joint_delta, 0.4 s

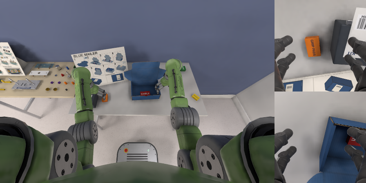R joints 2 -5 74 30 43 -122 -65, 546 -212 109, 1 1 -100, -27 96 1, 95, tips 18 -56 147, 18 55 147, -18 56 147, -18 -56 146. L joints 15 -23 84 43 47 -130 -58, 470 302 118, 0 0 -100, -1 100 -1, 97, tips 19 56 147, 18 -57 147, -18 -56 147, -18 56 147. Torso joints 756. Base. Head 0 58. Camera 102 0 788, 53 0 -85, 0 -100 0

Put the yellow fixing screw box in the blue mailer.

R620518454529502511299501t500500500i500500500m500501500r500500501 L500500500500499500500501t500500500i500500500m500500500r500500500 B500500500 E499500
